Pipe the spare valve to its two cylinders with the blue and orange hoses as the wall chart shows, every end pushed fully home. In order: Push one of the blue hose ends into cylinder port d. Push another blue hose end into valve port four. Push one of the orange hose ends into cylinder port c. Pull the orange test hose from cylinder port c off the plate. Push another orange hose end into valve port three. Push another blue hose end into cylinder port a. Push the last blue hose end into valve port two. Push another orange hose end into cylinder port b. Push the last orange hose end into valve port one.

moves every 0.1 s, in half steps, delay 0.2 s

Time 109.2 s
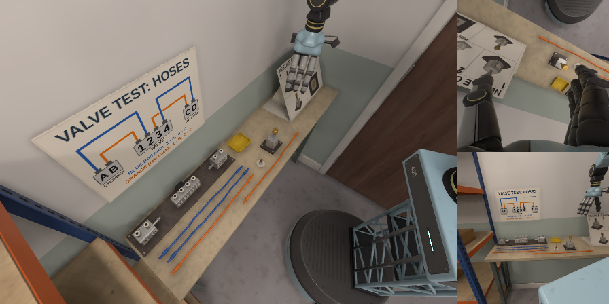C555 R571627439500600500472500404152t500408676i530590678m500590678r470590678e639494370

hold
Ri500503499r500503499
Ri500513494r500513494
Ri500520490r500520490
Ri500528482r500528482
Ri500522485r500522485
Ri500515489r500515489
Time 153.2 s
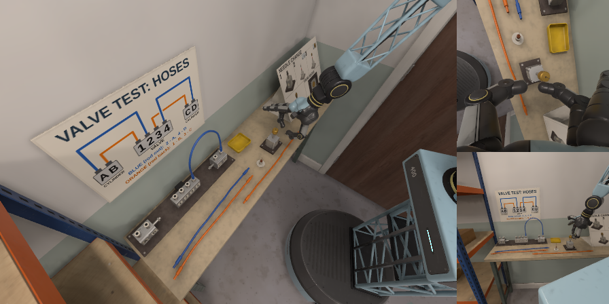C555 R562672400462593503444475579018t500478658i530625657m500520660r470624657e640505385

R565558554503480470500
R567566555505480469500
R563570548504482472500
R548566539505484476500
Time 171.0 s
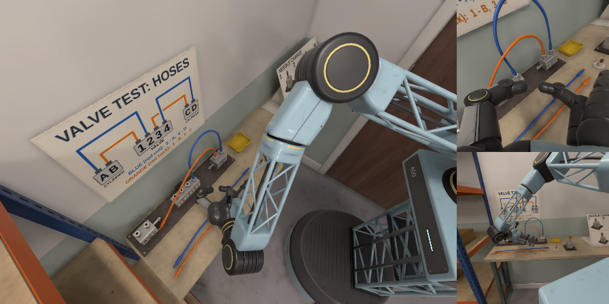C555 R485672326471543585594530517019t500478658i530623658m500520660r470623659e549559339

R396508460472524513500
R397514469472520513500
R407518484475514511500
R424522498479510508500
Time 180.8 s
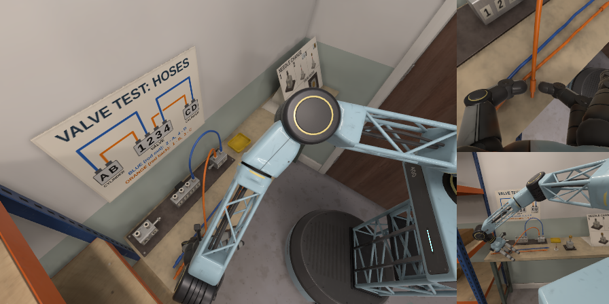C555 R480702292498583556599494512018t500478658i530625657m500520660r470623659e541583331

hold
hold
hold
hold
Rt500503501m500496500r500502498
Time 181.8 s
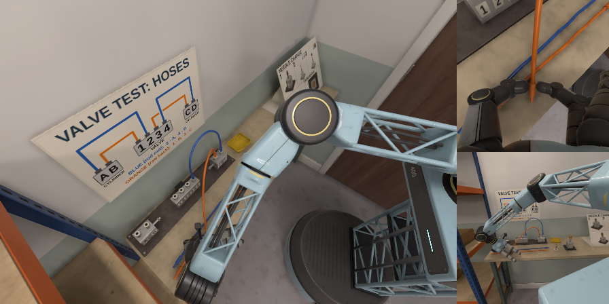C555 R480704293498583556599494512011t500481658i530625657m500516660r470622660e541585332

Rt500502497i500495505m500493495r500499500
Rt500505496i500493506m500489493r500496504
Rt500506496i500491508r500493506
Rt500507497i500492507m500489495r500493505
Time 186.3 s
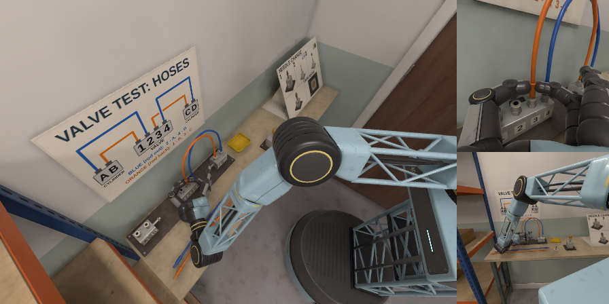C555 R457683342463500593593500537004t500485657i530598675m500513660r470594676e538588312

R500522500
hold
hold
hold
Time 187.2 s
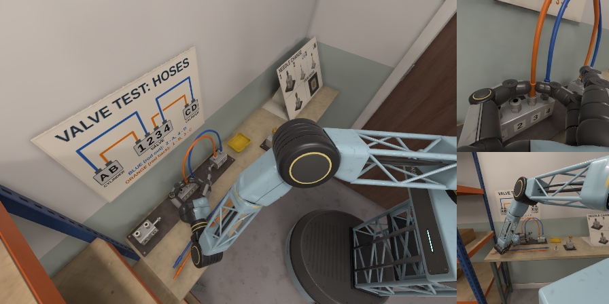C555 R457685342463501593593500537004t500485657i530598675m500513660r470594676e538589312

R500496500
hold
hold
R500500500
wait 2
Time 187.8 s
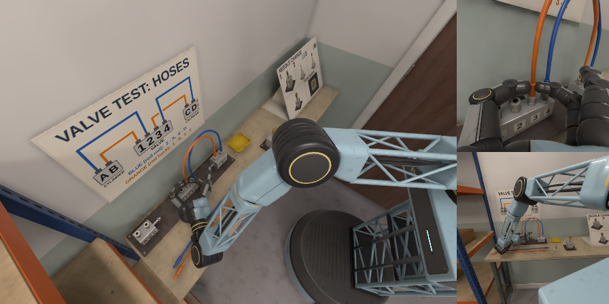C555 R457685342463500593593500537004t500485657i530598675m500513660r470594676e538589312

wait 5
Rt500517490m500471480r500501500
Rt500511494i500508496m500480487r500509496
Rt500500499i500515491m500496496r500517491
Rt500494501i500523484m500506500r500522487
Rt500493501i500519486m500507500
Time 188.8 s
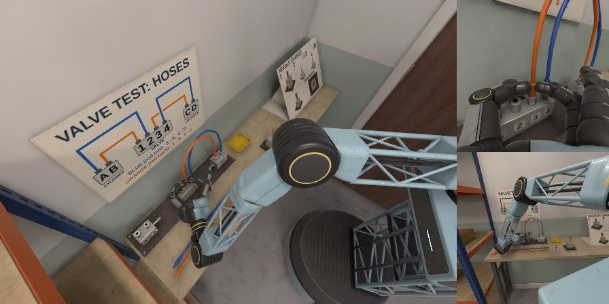C555 R457685342463500593593500537004t500485657i530599675m500513660r470597675e538589312

Rt500493501i500513490m500507500r500514489
Rt500496501i500506495r500509492
Rt500499500m500501500
Rr500503497
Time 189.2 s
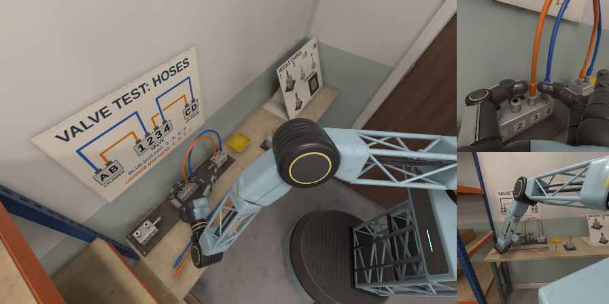C555 R457685342463500593593500537016t500479657i530622659m500519660r470619662e538589312

Ri500502498
R502498496
R509492481494502502500
R514484462486504505500
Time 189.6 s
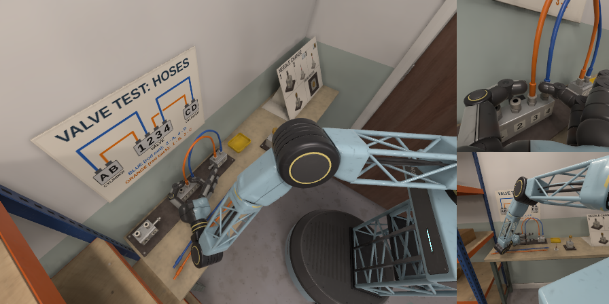C555 R457685342463500593593500537019t500478657i530622659m500520660r470624657e538589312

R519482451478506507500
R519484449470508507500
R516486451466510508500
R514486455463510507500
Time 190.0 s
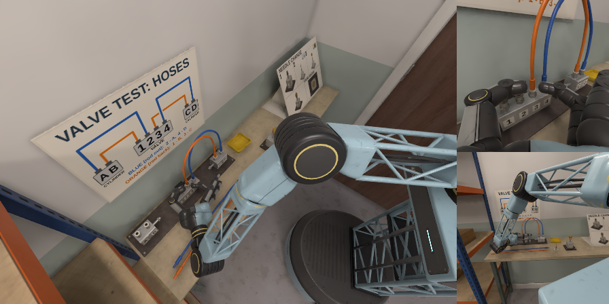C555 R460682334466509593594507534019t500478657i530623659m500520660r470625657e539584312

R512488456462510506500
R512490459462510506500
R509492461462512506500
R506492461464512504500
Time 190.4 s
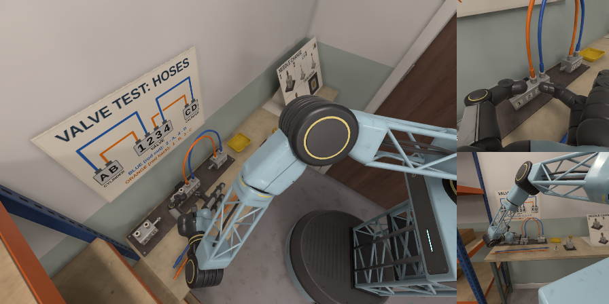C555 R463680325471531590595519524019t500478657i530623659m500520660r470625657e540575316

R504492462464510504500
R504496462462510503500
R501496464461512501500
R498498464461512501500
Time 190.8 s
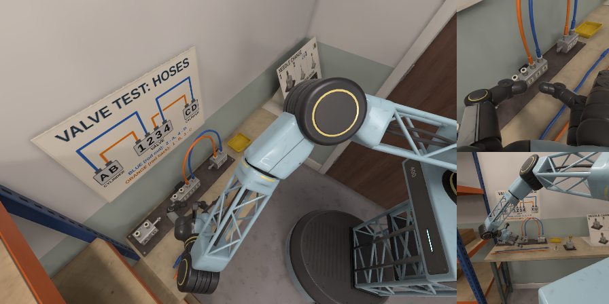C555 R465679316476552582596527511019t500478657i530623659m500520660r470625657e543568322

R496498464461510501500
R497500465462510498500
R494502465462512498500
R492506466463512497500
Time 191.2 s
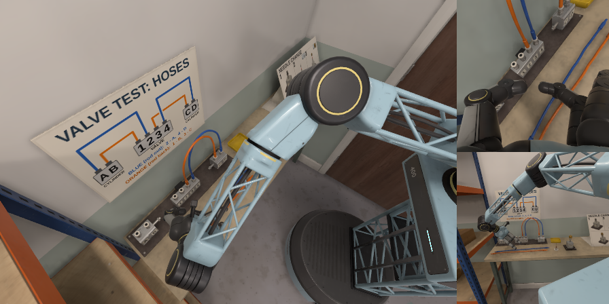C555 R464679308481572567596529496019t500478657i530623659m500520660r470625657e545565330

R490508465462512496500
R490508466462512496500e505526544
R487508465462514496500
R486512463462514493500
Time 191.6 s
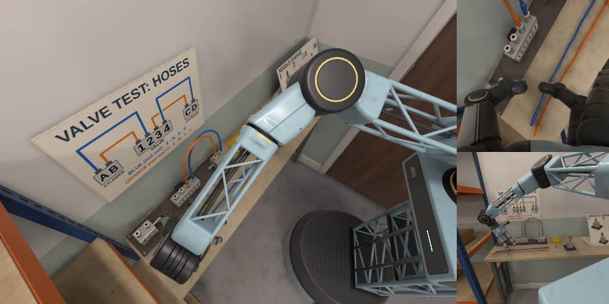C555 R463680300488587548595524481019t500478657i530623659m500520660r470625657e546566337

R483514463464514492500
R483518463464514492500
R482522461465516489500
R480526460466516488500
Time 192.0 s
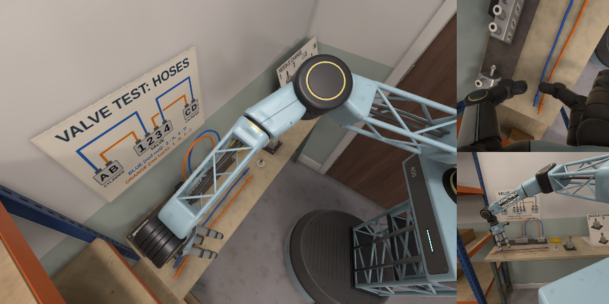C555 R461682293495596529594514468019t500478657i530623659m500520660r470625657e546573343

R481532457469518485500
R482536459472518486500
R486544463475516486500
R489548471482512489500
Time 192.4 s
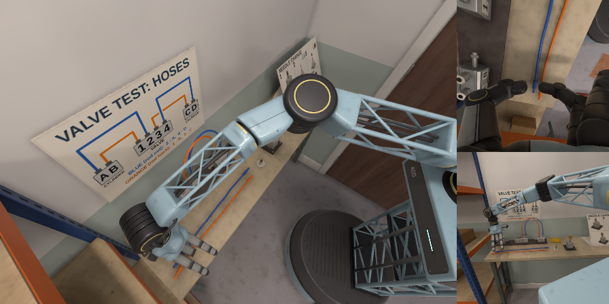C555 R457688283508600504589495454019t500478657i530623659m500520660r470625657e544585343

R496544481488506494500
R501534487495502496500
R502518496
hold
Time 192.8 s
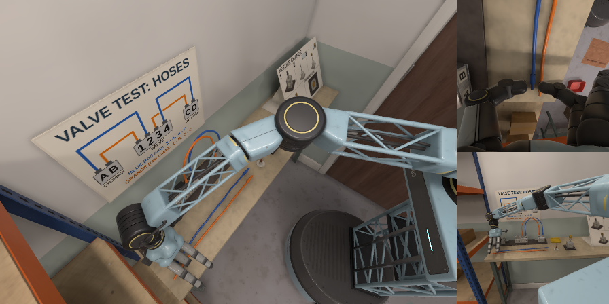C555 R455697277515599491585483449019t500478657i530623659m500520660r470625657e542597338

hold
hold
hold
R499514496
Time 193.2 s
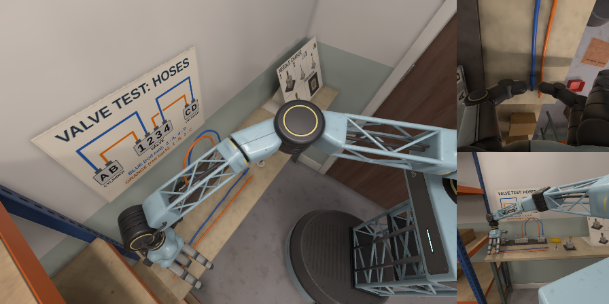C555 R455698277515598491584482449019t500478657i530623659m500520660r470625657e542599338

R500526493
R501534492
R504530495
R505526496
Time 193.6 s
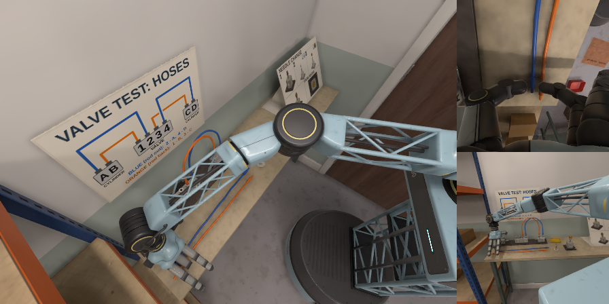C555 R455701276516598491584482449019t500478657i530623659m500520660r470625657e542601337

R503520498
R502512499
hold
Rt500500501
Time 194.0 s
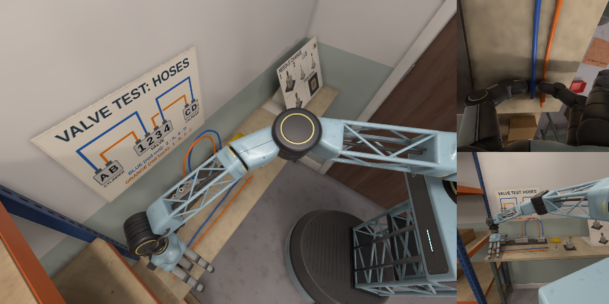C555 R456706275515598491584482449018t500478657i530623659m500520660r470625657e542604336

hold
Rm500499500
Ri500502498m500500501
Rt500503501m500497501
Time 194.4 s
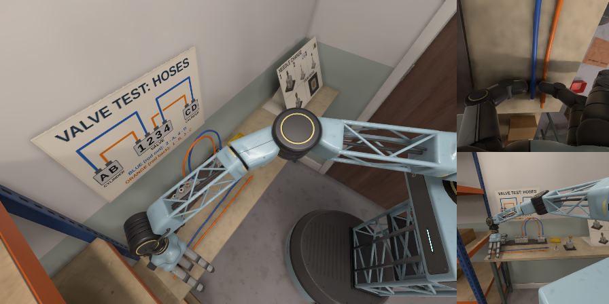C555 R456706275515598491584482449018t500479657i530623659m500520660r470625657e542604336

Rt500504500m500495500
Rm500495500
Rt500504500m500495500
Rm500495500
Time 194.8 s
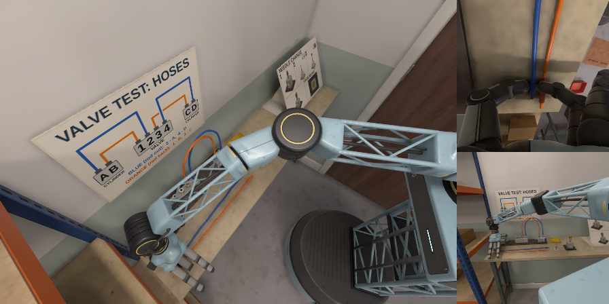C555 R456706275515598491584482449013t500481658i530622660m500518660r470625657e542604336

Rt500503500m500499500
Rt500503500
Rt500504500m500501500
Rt500504500
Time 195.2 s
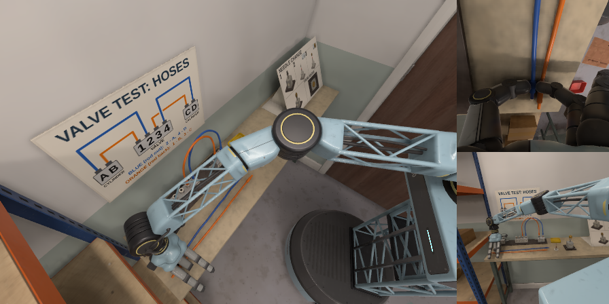C555 R456706275516598491584482449008t500484658i530622660m500516660r470625657e542604336

Rt500504500
Rt500501500
Rt500501498i500502498m500496498r500498502
Rt500501498i500499500m500494498r500496504
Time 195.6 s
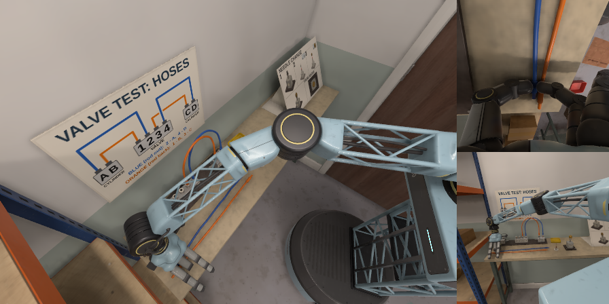C555 R456706275515598491584482449005t500488658i530622660m500516660r470625657e542604336

Ri500498501r500494505
Rt500502499i500498502m500494498r500492506
Ri500499500m500494498r500492506
Rt500504498i500499500m500493497r500492506
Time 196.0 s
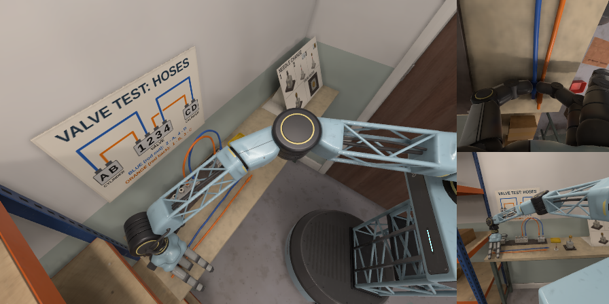C555 R456706275516598491584482449005t500487657i530616664m500515659r470620661e542604336

Ri500499501r500493505
Ri500501500m500492496r500492505
Rt500505497i500501499m500491496r500492505
R501496502501500502500i500501499m500490496
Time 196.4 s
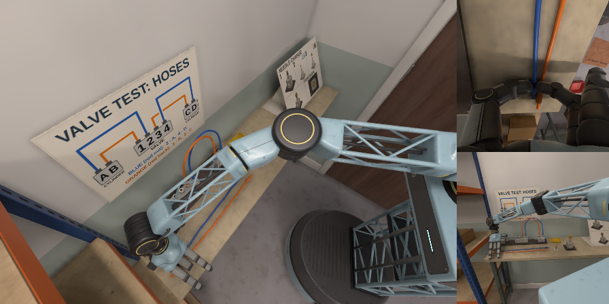C555 R456706275515598491584482449005t500487658i530611668m500515659r470611668e542604336

R501476502505498506500t500506496i500499500m500490495r500499501
R504452502511496512500m500489495r500503498
R506430501520494517500t500507496m500488494
R510424503527494523500t500508495i500498501m500487493r500503498
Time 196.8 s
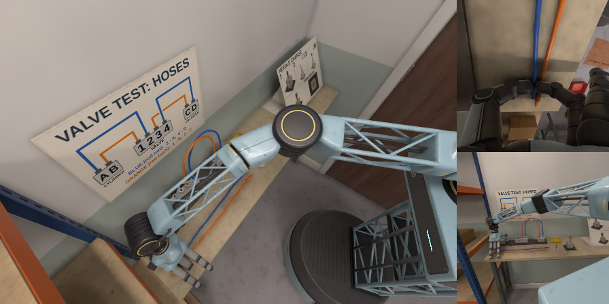C555 R456704276513599493585486450004t500487658i530611668m500515659r470605671e542602337

R511424502529492526500e507408502
R511426502531492525500t500509495m500486493e508412491
R510430500529492523500t500509494i500499501m500485492e511410482
R509430498531492525500e510410470
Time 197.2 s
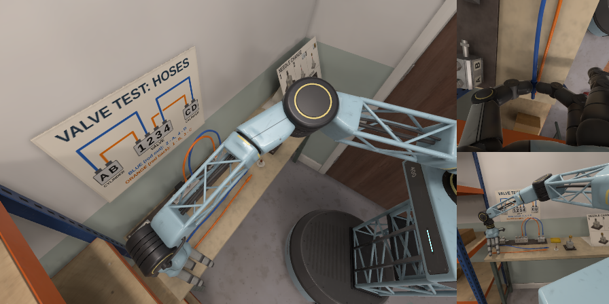C555 R457689276496599511588509454004t500487658i530609668m500515660r470608669e543584339

R510432500532492523500t500511494i500498501m500483491r500499501e511422467
R511434502532492524500e512426462
R508436501532492524500t500512493i500498501m500482490r500497501e511432457
R508434501532492523500t500512492i500498501m500481489r500497501
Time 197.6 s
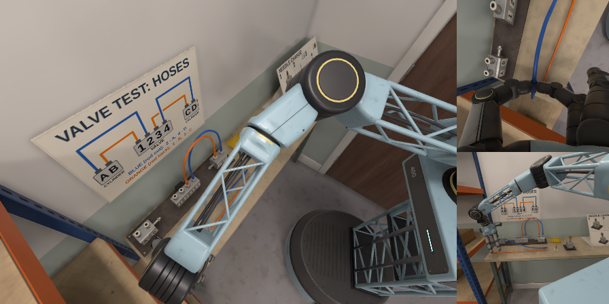C555 R459675277478592531587533463004t500487658i530608669m500515660r470608669e546567335

R510434500532492524500t500513492m500480488r500498501
R508436501534492522500t500513491i500498502m500479487r500499501
R508438501534494522500
R508438501534494522500t500514490i500497502m500478486r500498502
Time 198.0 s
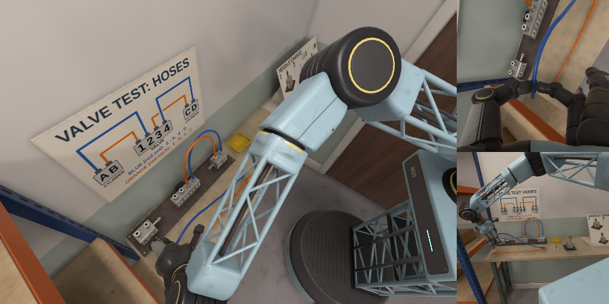C555 R460661277461579548581554478004t500487659i530606670m500515660r470605671e548553327

R508438501534494522500t500515490i500498501m500477486r500497501
R508438501535494521500
R507438502537494520500i500498500m500476484r500497501
R507438502536494518500t500516489i500498501m500475484
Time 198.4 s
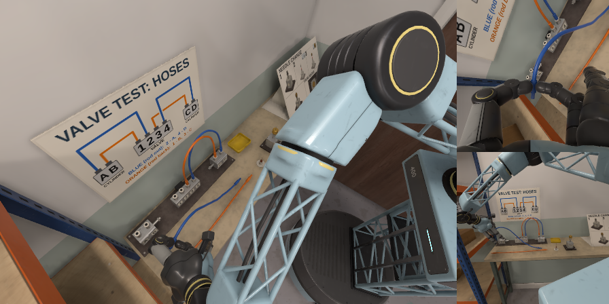C555 R462648278447559561572569496004t500488659i530603672m500515660r470603672e551544317

R507438502536494518500i500497501m500475483r500498501
R505440504536494518500
R504444505537494520500t500517488i500497501m500474482r500498501
R504446505536494518500
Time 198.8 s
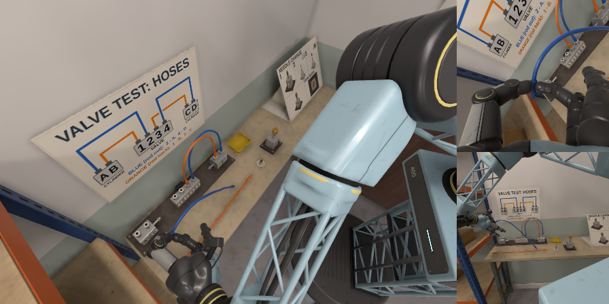C555 R463635279438535570562577517004t500488659i530601673m500515660r470601673e553538307

R503448508537494517500t500518487i500498501m500472481r500498502
R502448509537494517500
R500452510537494517500t500519486i500498501m500471480r500497502
R498458514536494516500e506496458
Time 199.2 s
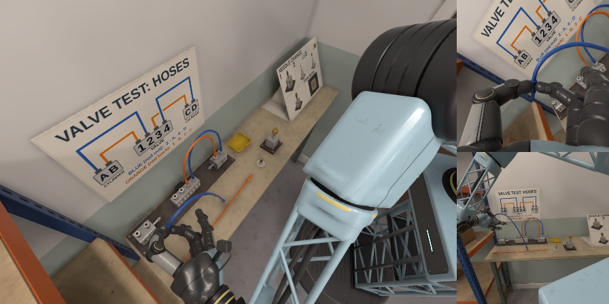C555 R463625280432512572552577536004t500488659i530598674m500515660r470599674e555535300

R495464516538492514500i500497501e509494448
R493468518539490513500e512494439
R489476523538490512500i500498501r500498501e508502447
R487486529537488510500e499512468
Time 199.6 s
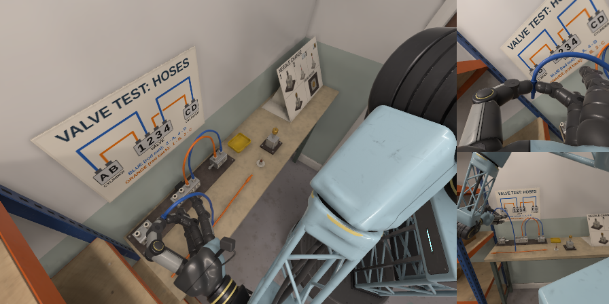C555 R462615283428483567540569561004t500488659i530596675m500515660r470597676e557534291

R482498536536486508500
R475514541536484506500
R470532544536482501500
R466550545532480496500
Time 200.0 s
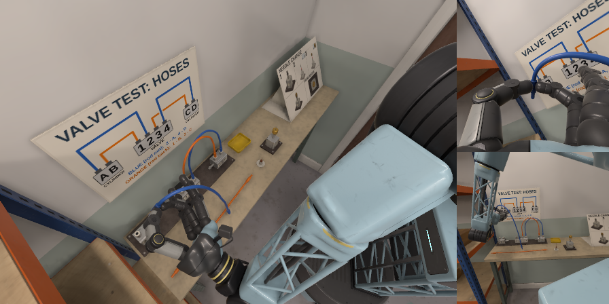C555 R459612289424462553529553580004t500488659i530595676m500515660r470595677e557536284

R463572547529484489500
R461588541526488481500
R461602524517496473500e477552499
R463604507511502467500e483544490
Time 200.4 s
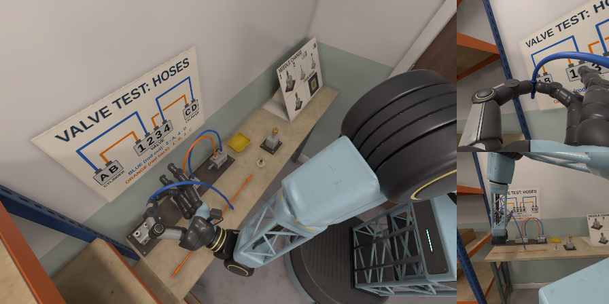C555 R453621296418455536521535591004t500488659i530594676m500515660r470595677e551545286

R461602491508506464500
R455600483507506462500
R447598479507504462500
R442594475507502462500
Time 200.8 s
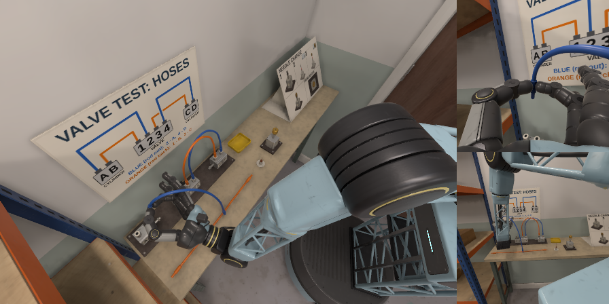C555 R443644298410470532527518595004t500488659i530594676m500515660r470595677e547556285

R436588477507500465500
R436580480506498468500
R441570487505498474500e492534499
R448556494503498480500e492534499
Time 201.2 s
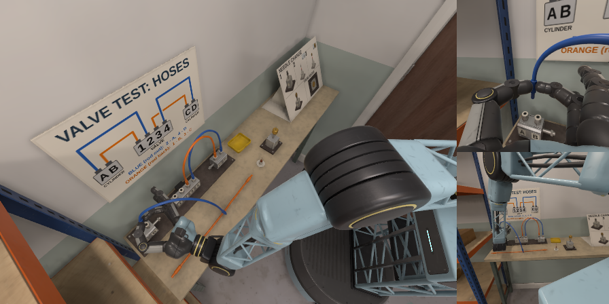C555 R431663294406489532531506595004t500488659i530594676m500515660r470595677e544564284

R459540498501498487500e493530500
R470526503
hold
R496502501
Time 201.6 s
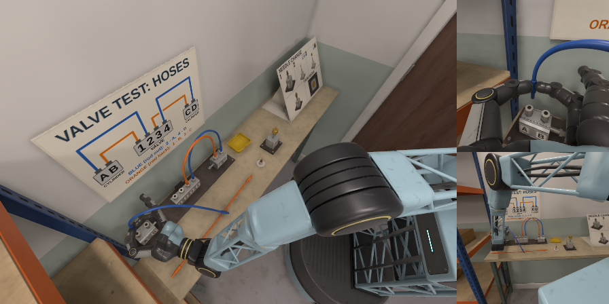C555 R421674292405498530530500595004t500488659i530594676m500515660r470595677e542573283

hold
hold
R500508497
R502516493
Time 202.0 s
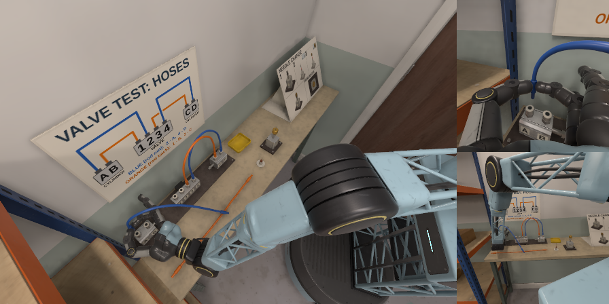C555 R420675293405499530530500595004t500488659i530594676m500515660r470595677e542574284

R504522492
R502522493
R500520497
R500518500
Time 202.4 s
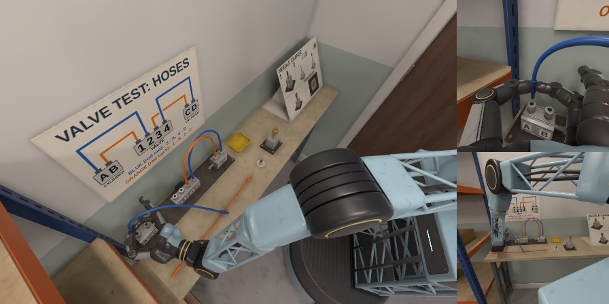C555 R420678291405500530530500595004t500488659i530594676m500515660r470595677e542576283

R500516500
R500516500
R500514500
R501514502
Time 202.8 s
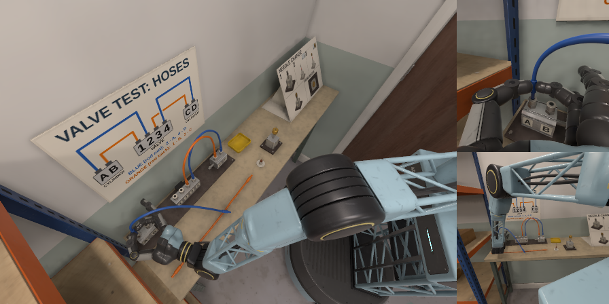C555 R420681291405500530530500595004t500488659i530594676m500515660r470595677e541580283

R500514500
R500518500
R500516500
R502518499
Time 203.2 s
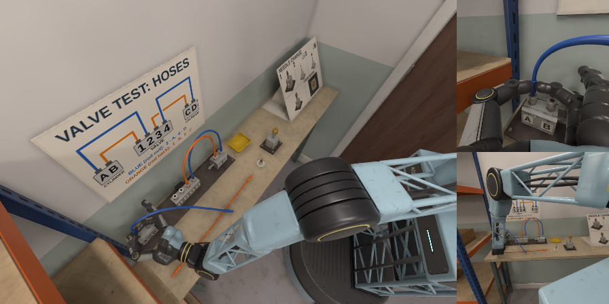C555 R420684291405499530530500595003t500488659i530594676m500515660r470595677e541583283

R502522499
R502524499
hold
hold
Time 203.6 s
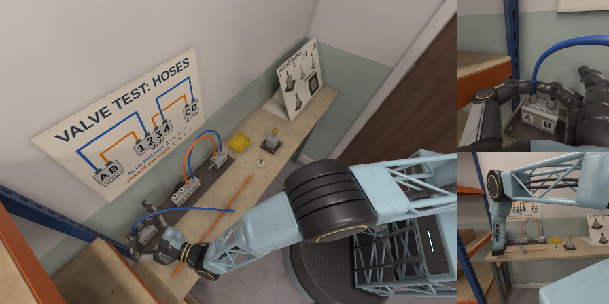C555 R420685291405499530530500595003t500488659i530594676m500515660r470595677e540584283

hold
hold
R502508499
R502502499
R502498499
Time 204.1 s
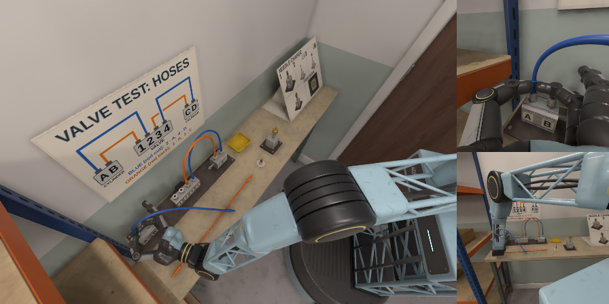C555 R420685291405499530530500595003t500488659i530594676m500515660r470595677e540585283

R502494499
hold
hold
R500498500
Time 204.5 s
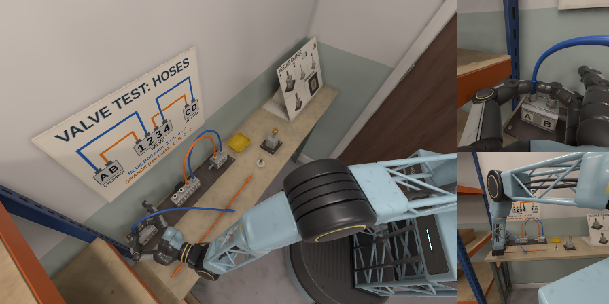C555 R420685291405500530530500595003t500488659i530594676m500515660r470595677e540584283

hold
hold
hold
R500500500
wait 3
Rt500514491m500478487
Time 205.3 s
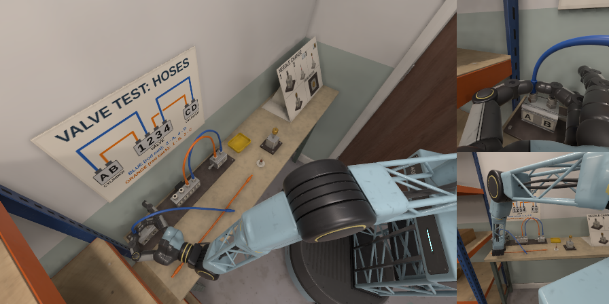C555 R420685291405500530530500595003t500488659i530594676m500515660r470595677e540584283

Rt500504498m500493497
Rt500499500m500500501
Rm500501500
Rt500499500
Rt500498500m500502500
Rt500495500i500502499m500504500r500502499
Rt500490500i500513494m500508500r500512493
Rt500492499i500520489m500506499r500517491
Ri500520488m500502499r500519489
Ri500516489m500498500r500516489
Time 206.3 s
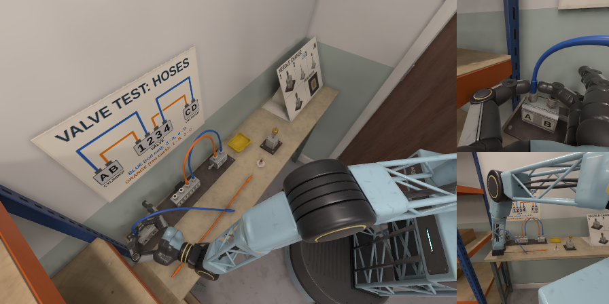C555 R420685291405500530530500595013t500483659i530598675m500519661r470598675e540584283

Ri500511491r500508493
Ri500507494m500498500r500505496
Ri500504496r500505496
R506498498r500505496
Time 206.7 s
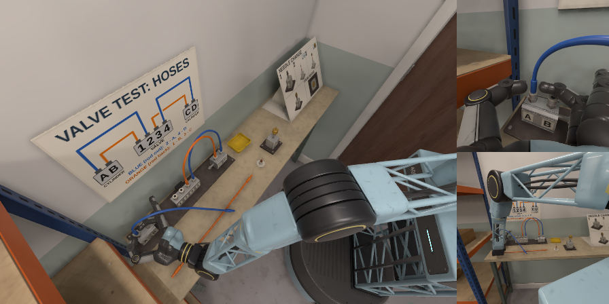C555 R420686291405500530530500595019t500478658i530620661m500521660r470618663e540584283

R523494491498498494500i500502499r500505496
R543490481496496488500r500504496
R559492469492496479500
R566502461491494472500r500504496
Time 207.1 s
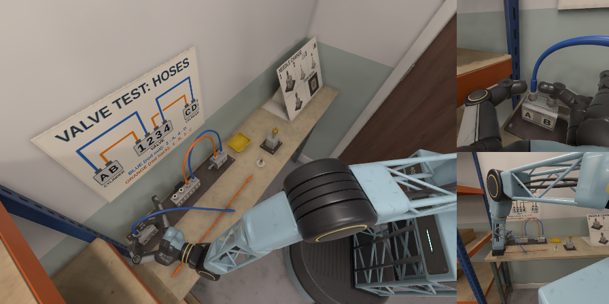C555 R422685290405501530530500595019t500478658i530624657m500520660r470621660e541582283

R570508453490494466500r500503497
R572510449491494464500t500501500e525416494
R577510443493496463500e528420484
R585508440498496464500r500503497
